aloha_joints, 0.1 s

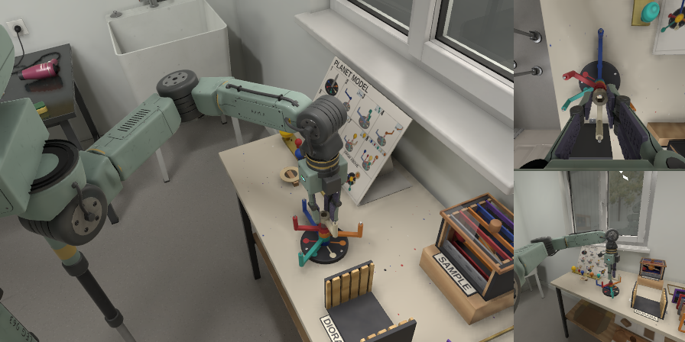R joints -55 92 82 107 -94 -97 28, 707 16 114, 0 0 -100, 99 17 0, 23. Torso joints 525. Base. Camera 523 -578 801, 7 75 -66, 98 -19 -11
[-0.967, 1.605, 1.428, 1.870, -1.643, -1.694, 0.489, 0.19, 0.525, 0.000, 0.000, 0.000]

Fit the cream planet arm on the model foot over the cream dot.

[-0.969, 1.602, 1.458, 1.875, -1.629, -1.669, 0.485, 0.13, 0.525, 0.000, 0.000, 0.000]
